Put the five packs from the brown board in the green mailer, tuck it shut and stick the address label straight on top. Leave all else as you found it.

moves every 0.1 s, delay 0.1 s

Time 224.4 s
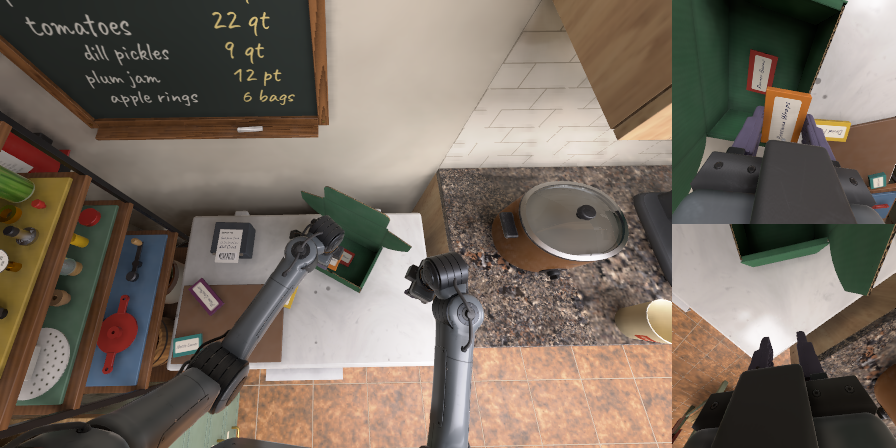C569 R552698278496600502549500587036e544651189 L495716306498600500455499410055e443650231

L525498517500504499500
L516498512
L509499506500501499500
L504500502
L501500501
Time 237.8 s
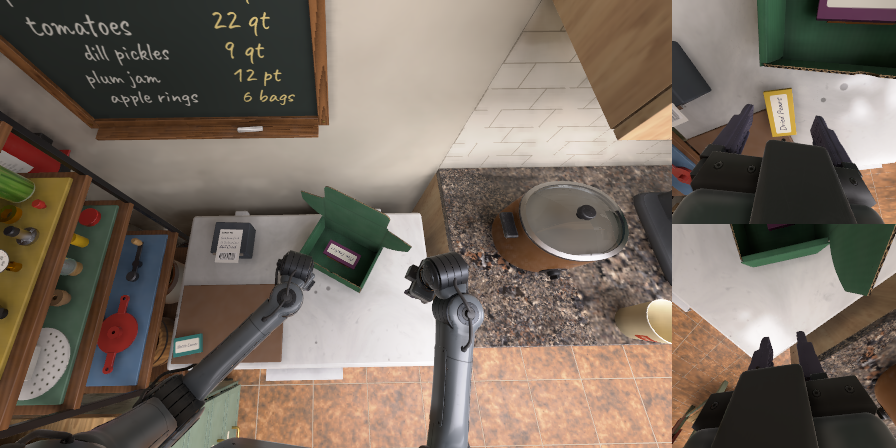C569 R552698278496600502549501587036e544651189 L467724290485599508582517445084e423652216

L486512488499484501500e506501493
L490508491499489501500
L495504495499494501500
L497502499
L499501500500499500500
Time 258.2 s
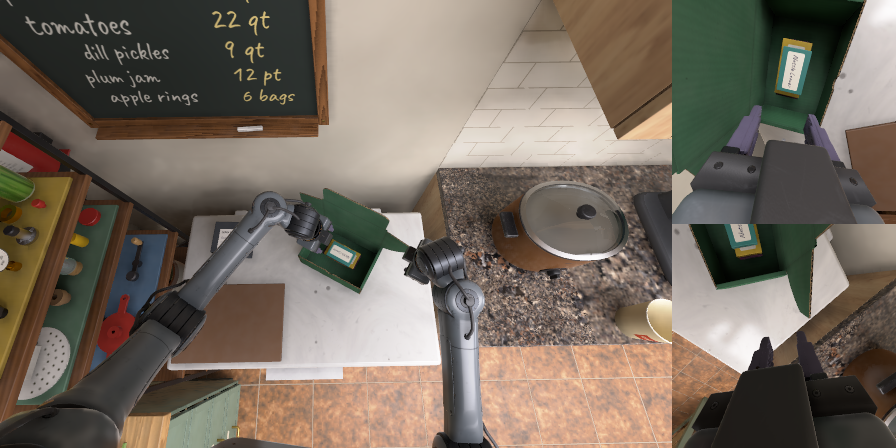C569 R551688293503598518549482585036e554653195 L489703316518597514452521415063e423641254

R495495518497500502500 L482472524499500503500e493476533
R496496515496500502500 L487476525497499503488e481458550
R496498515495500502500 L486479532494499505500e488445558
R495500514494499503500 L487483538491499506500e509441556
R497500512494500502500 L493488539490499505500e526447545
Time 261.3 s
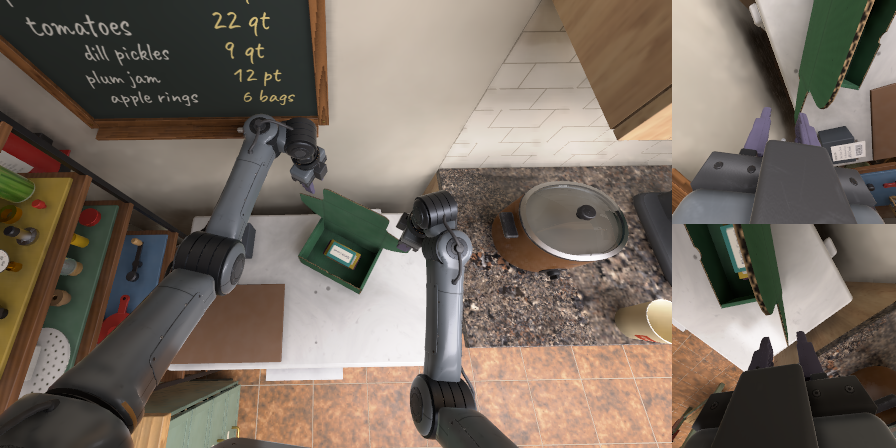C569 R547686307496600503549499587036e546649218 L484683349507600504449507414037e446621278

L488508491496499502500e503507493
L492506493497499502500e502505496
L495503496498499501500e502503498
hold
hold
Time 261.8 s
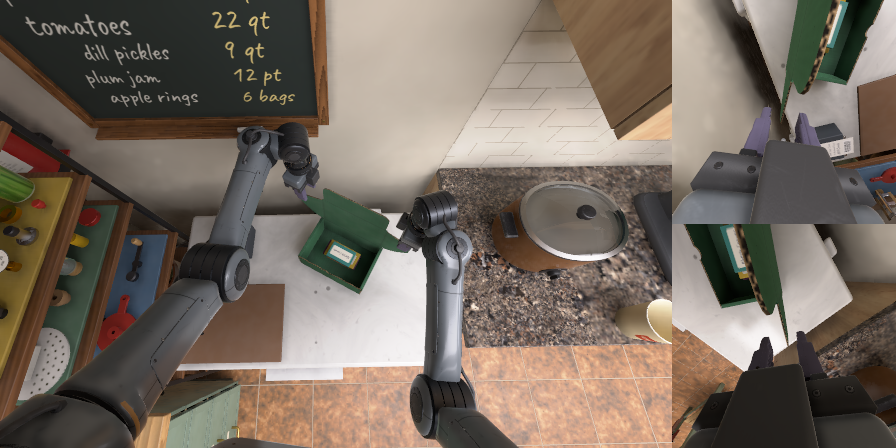C569 R547686307496600503549499587036e546649218 L479686346504600498451500413037e447625274

hold
R500507501500500500495 L500508500500500500494e497503497
R500515502500500500489 L501515500500500500488e495506494
R501520501 L502520499
R501520501500499500486 L502520499500500500485
R500516502 L501515500
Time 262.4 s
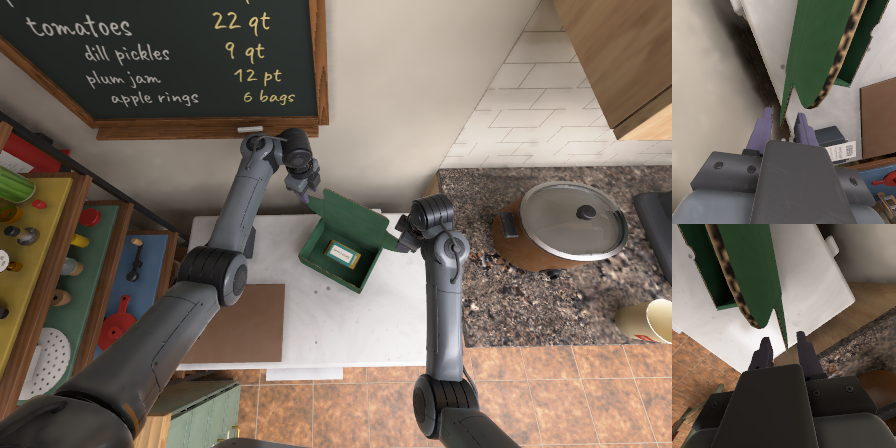C569 R547692308496600503549500587031e548649218 L480692346504600497451500413026e445626273

R500510501 L501509500501499500500
L500504501
R500501500
hold
R500500500500500500478 L500500500500500500478
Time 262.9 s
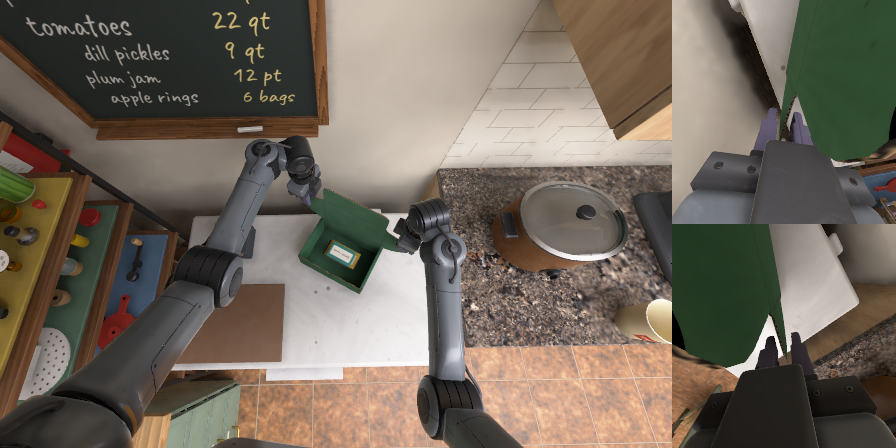C569 R547697308496600503548500588022e549650218 L480697346504600498452500412022e444627273

hold
hold
hold
hold
hold
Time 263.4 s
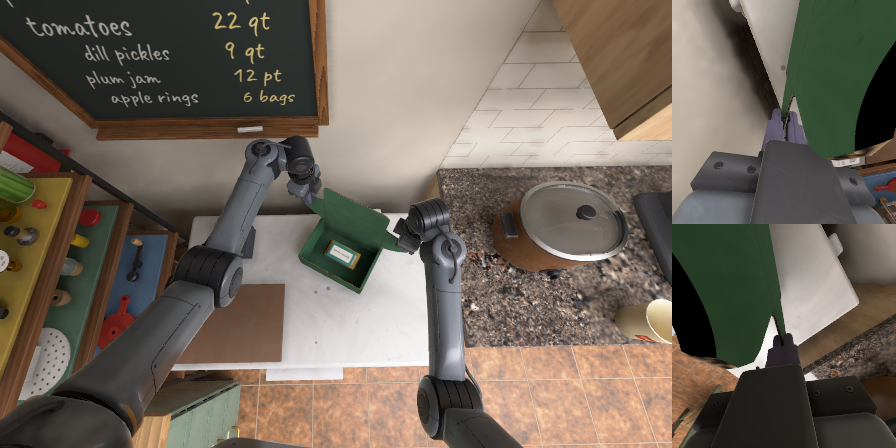C569 R547697308496600503548500588003e549650218 L480697346504600498452500412003e444627273

hold
hold
R498500498501505500500 L499500497500495499500
R496500496501511500500 L498500494501489499500
R495501493501516500500 L498500491501484499500
R493500492502519500500 L499500490500481499500
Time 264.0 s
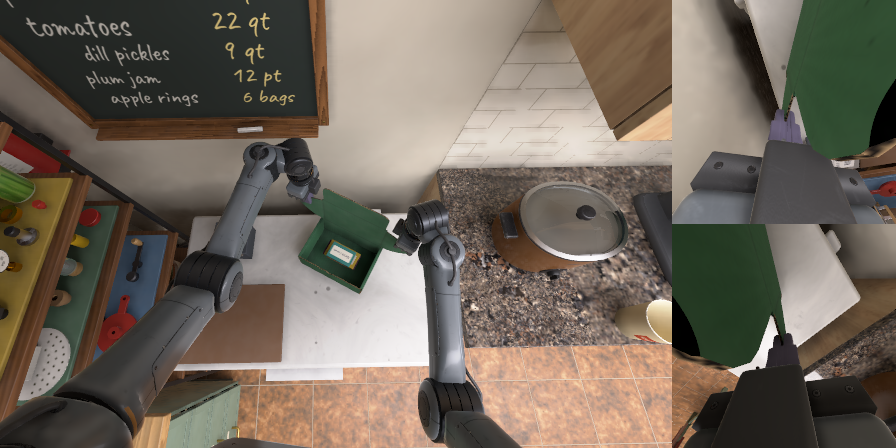C569 R547697308496600503553499585002e550650216 L479697345505600499457501410002e443630270

R493500492502521500500 L499501490501480498500
R492501492502521500500 L498501489501479498500
R491501493502521500500 L499501488501479498500
R491501494503521500500 L501501488501479498500
R490501494503521500500 L502501489501479497500
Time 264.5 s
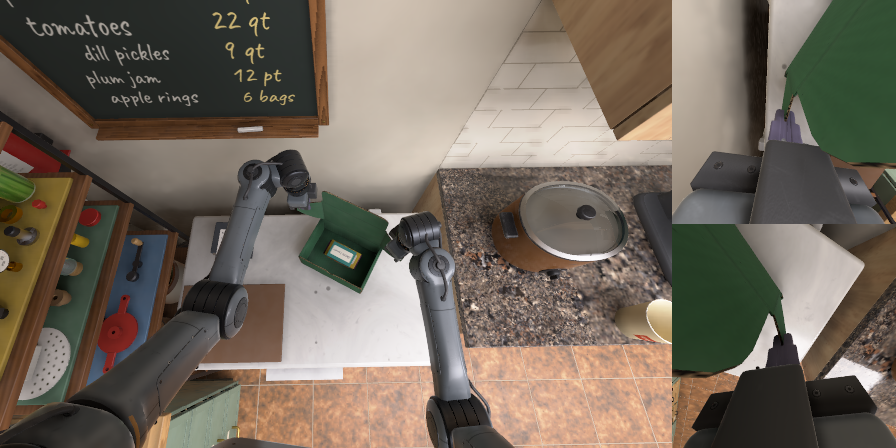C569 R543697303500600508583496556002e553652209 L478697339507600504497504400002e444638259

R490501495503520501500 L502501488501479497500
R489502495503520501500 L502501488501480497500
R489502495504520500500 L503502488501480497500
R489502496504520500500 L504503489502480496500
R489503497505520501500 L504503489502480495500
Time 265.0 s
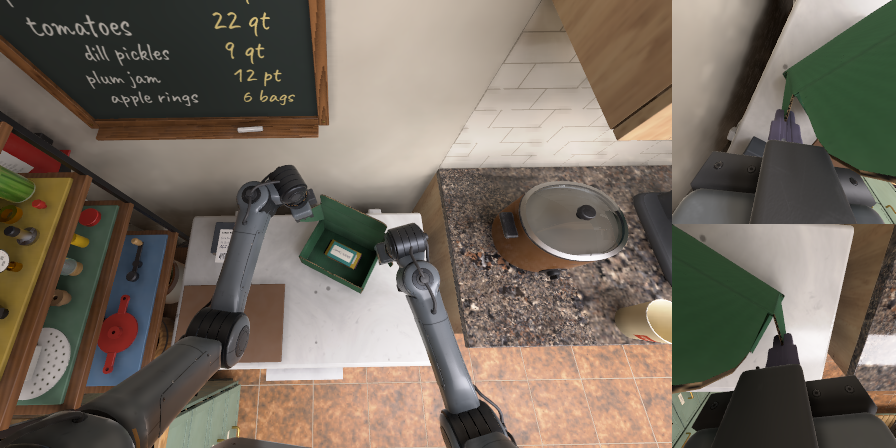C569 R537698300504599513598493519002e560652206 L478698333509599510536506407002e444645247

R489503497505520501500 L504503489502480495500
R489503497505520501500 L504503488502480495500
R489503498506519501500 L504503489502480495500
R489504498507519501500 L505504489503481494500
R489504498507519501500 L505505490503481493500
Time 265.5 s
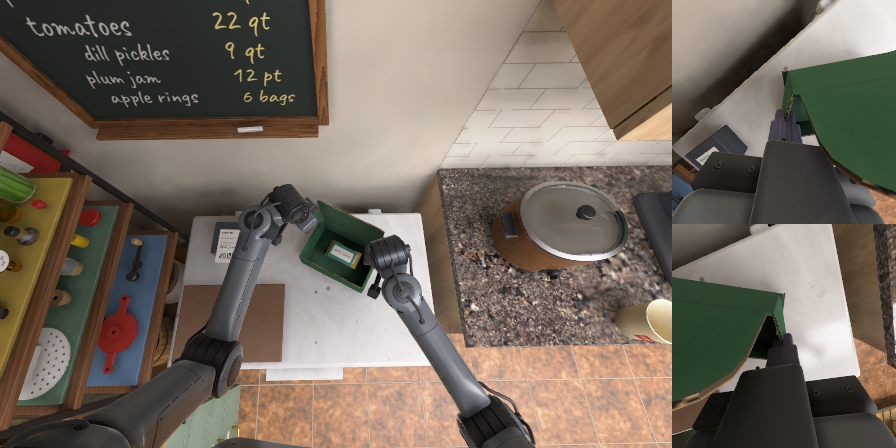C569 R532699298509598520598494483002e568651207 L479699327512598518567506426002e440649235

R489504498508518501500 L505505489503482492500
R489506497511516500500 L504507489506484491500
R489509495513513498500 L502510488509487490500
R490511493514509496500 L499513488511491490500
R492513492515505494500 L498514490513496490500
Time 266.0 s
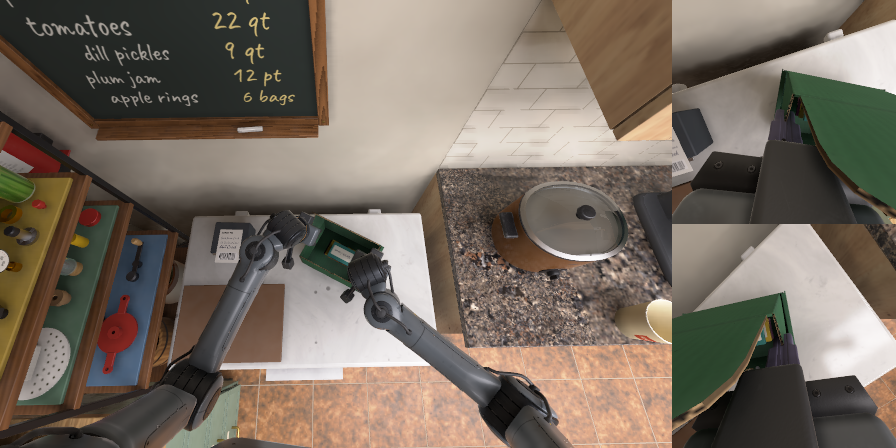C569 R525703296519592534586501449002e579647217 L481703321519592535589499455002e429652222

R494514492515501493500 L497515491514499491500
R496515492514499492500 L496516491514500493500
R497515492513499491500 L496516492514502493500
R498514492513498491500 L495516493514503494500
R499512494511497491500 L495514494512503496500
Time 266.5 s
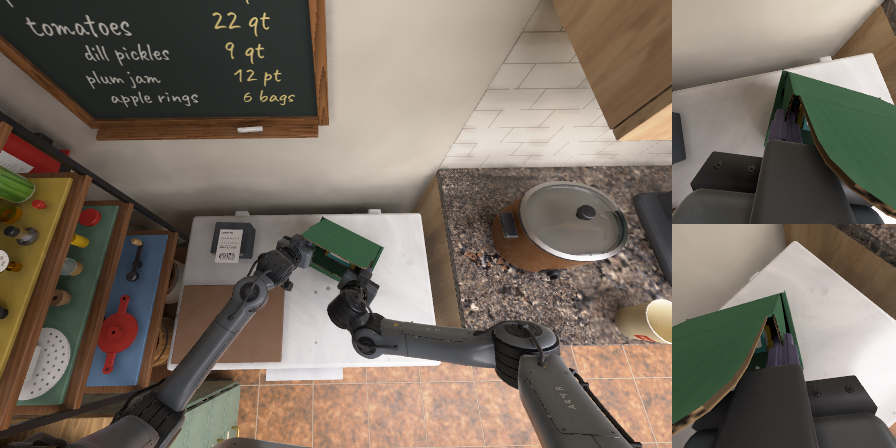C569 R522711292533575558584505446002e579636242 L480710316532574559590496457002e415650209

R500509497508498493500 L497511496508502498500
R500505499505499496500 L498507498504501499500
hold
hold
hold
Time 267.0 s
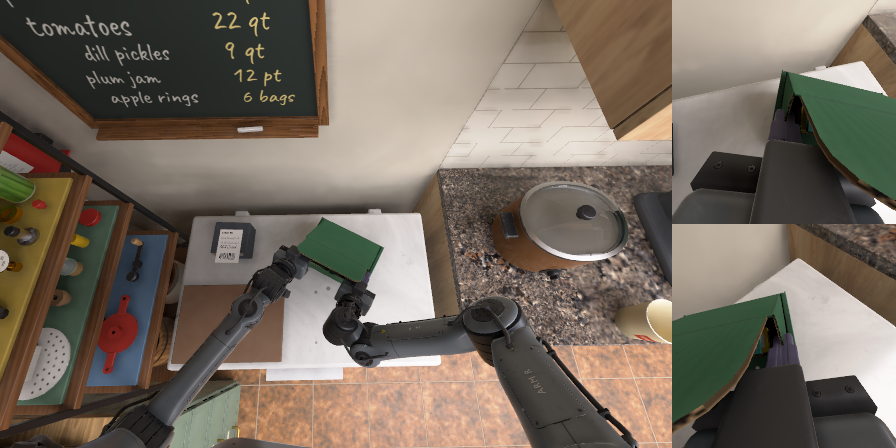C569 R522715290537564567587502450002e570633249 L478715315537562569589498454002e412649205

L499502499499500500518
hold
hold
hold
hold
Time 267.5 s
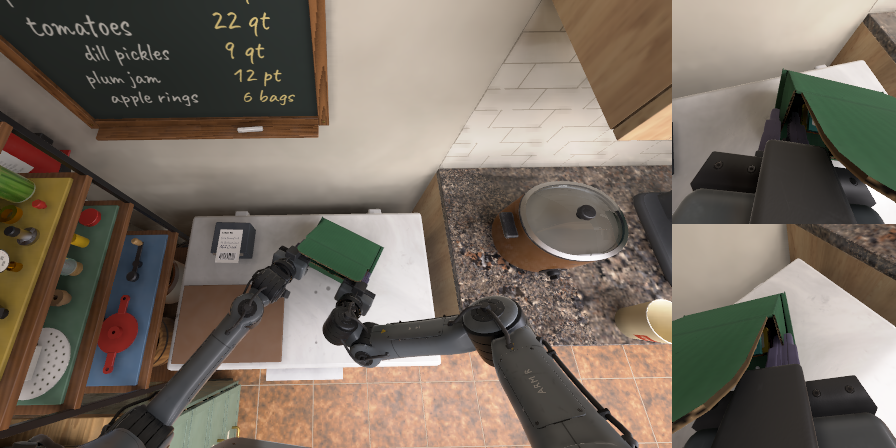C569 R522715290537564568586502450002e570633249 L478715314537563568589497454020e412649205

hold
hold
L498495495
L494489488500500500505
L490483482501502502500
L489479478502504504509
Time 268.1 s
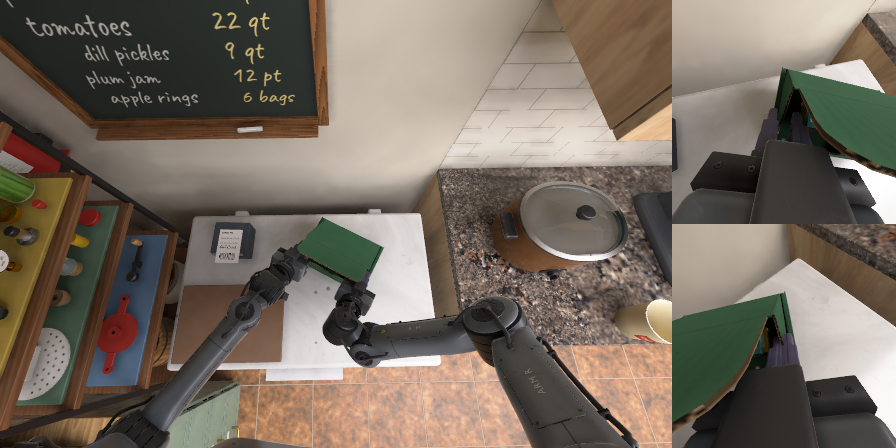C569 R522715290537564567587502450002e570633249 L477713312537563568589497454020e410649202

L490480478504508509500
L493482481507514515513
L496483484509517517500
L497484485509517517500
L499485485509517518500
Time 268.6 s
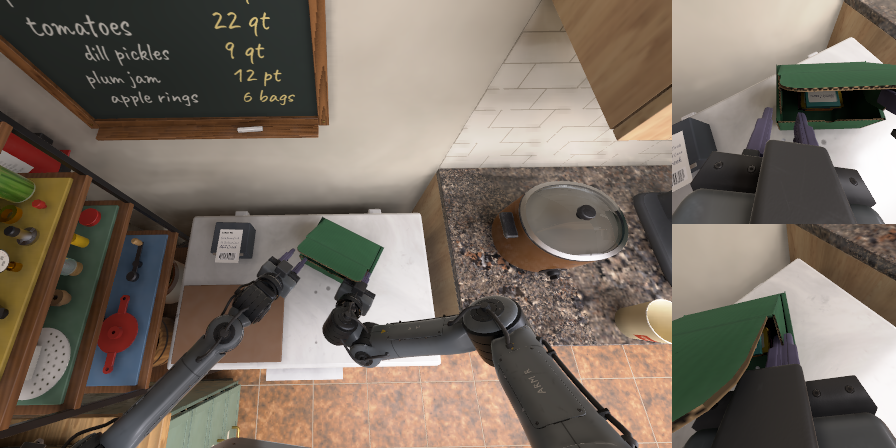C569 R522715290537564567586502450002e570633249 L472702301537564567576520438033e397642196

L501485486509517518500
L504484487509517518500
L505484488509517518500
L508484490509517518500
L509485491509517518500
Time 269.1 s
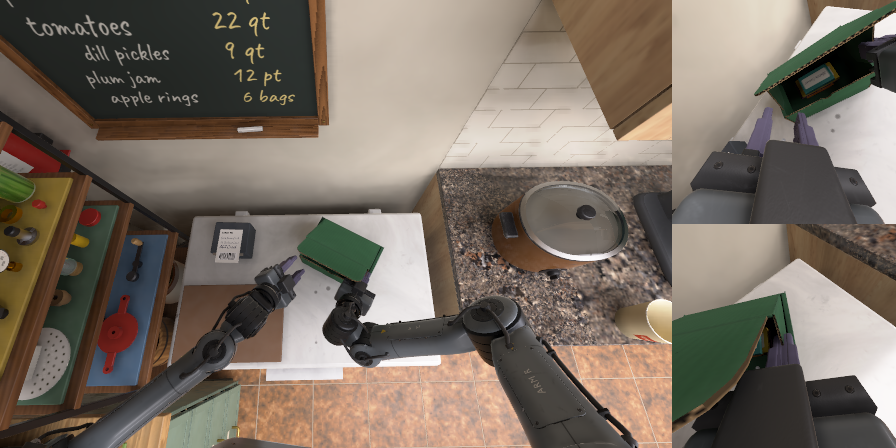C569 R522715290537564568587502450002e570633249 L473693293537565566539553425033e387637198

L512486492509517517500
L516487494509517518500
L520488497509517518500
L522490498508517517497
L521493501507515515500
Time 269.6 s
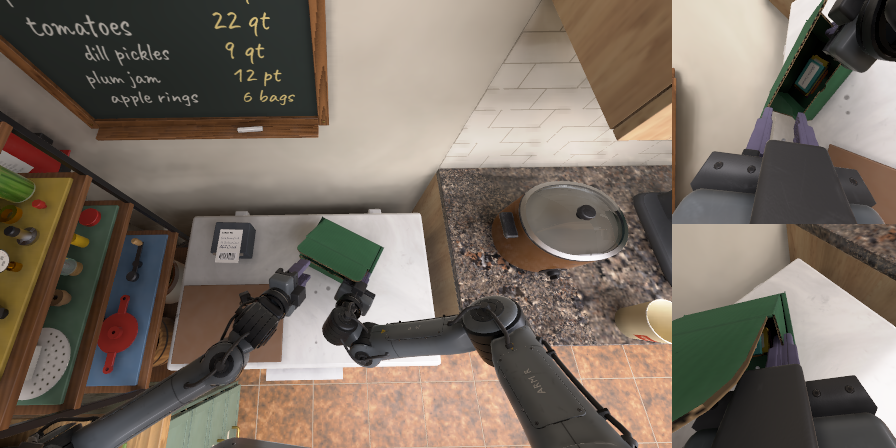C569 R522715290537564567587502450002e570633249 L481685289536566565493572431033e388638202

L520498505506511512491
L518506510504506507500
L515512513
L511511512500501501500
L506507508500500500476
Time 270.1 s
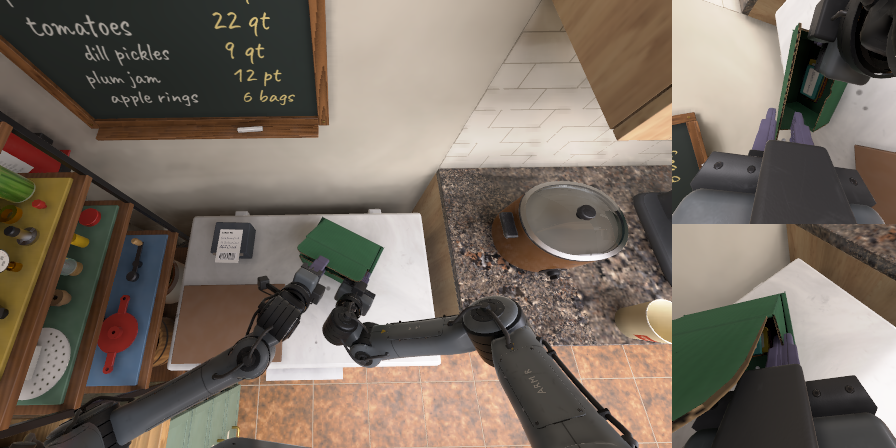C569 R522715290537564567587502450002e570633249 L491686293536567565468574441024e397644208

L503504504
hold
hold
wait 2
R500500500501500500518
hold
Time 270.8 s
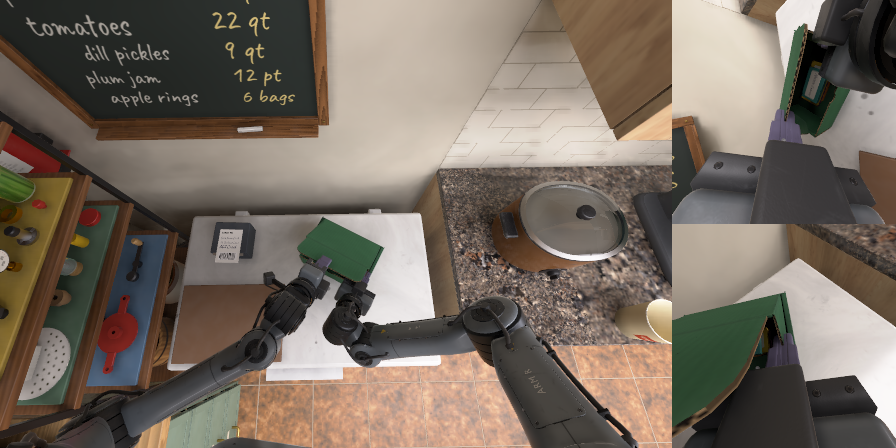C569 R522715290537564567586502450002e570633249 L493688295536567566468575442002e400645210

hold
hold
hold
hold
R499498498
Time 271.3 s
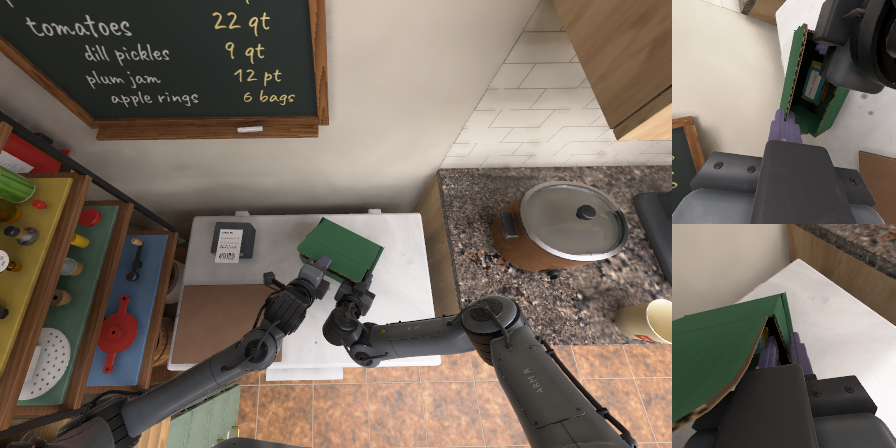C569 R522715290537563568586503450020e569633249 L493688295536567566468575442002e400645210

R495492492
R495487486499498500497
R501486485497492499500
R511488488494486497500
R521492493491481496500
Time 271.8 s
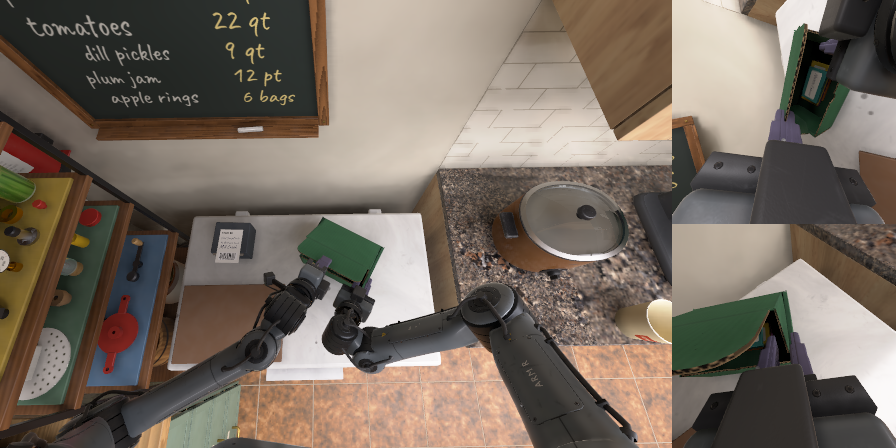C569 R520711286535564568588502453020e569628255 L493688295536567566468575442002e400645210

R525496497490478497491
R525498502489476497500
R523499510490476497500e573495449
R521501518491477497500e557494451
R518503524492479498500e539496456
